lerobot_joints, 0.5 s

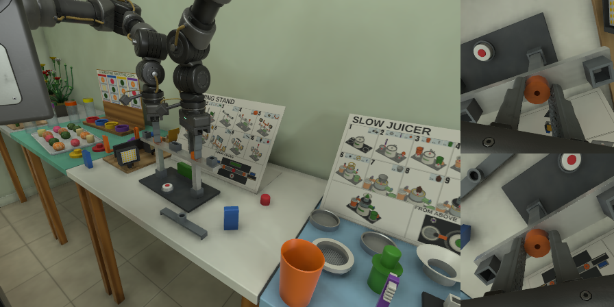R joints 106 -5 -133 104 -44 5 -156, 448 -36 165, 1 0 -100, 15 99 0, 27. L joints 92 21 -113 120 -70 -9 165, 414 150 165, 0 0 -100, 39 92 0, 28. Torso joints 846. Base. Camera 109 -587 448, 60 69 -41, 76 -64 2
{"right_j1.pos": 105.9, "right_j2.pos": -4.8, "right_j3.pos": -132.8, "right_j4.pos": 104.4, "right_j5.pos": -44.1, "right_j6.pos": 5.3, "right_j7.pos": -156.0, "right_grip.pos": 25, "left_j1.pos": 92.3, "left_j2.pos": 20.6, "left_j3.pos": -112.7, "left_j4.pos": 119.8, "left_j5.pos": -69.9, "left_j6.pos": -8.9, "left_j7.pos": 164.6, "left_grip.pos": 25, "t1.pos": 846.2, "forward.pos": 0.0, "left.pos": 0.0, "turn_left.pos": 0.0}

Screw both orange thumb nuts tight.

{"right_j1.pos": 105.4, "right_j2.pos": -4.4, "right_j3.pos": -132.0, "right_j4.pos": 104.2, "right_j5.pos": -45.1, "right_j6.pos": 5.2, "right_j7.pos": -150.6, "right_grip.pos": 17, "left_j1.pos": 92.4, "left_j2.pos": 20.5, "left_j3.pos": -112.9, "left_j4.pos": 119.8, "left_j5.pos": -69.8, "left_j6.pos": -8.9, "left_j7.pos": 158.7, "left_grip.pos": 18, "t1.pos": 846.2, "forward.pos": 0.0, "left.pos": 0.0, "turn_left.pos": 0.0}
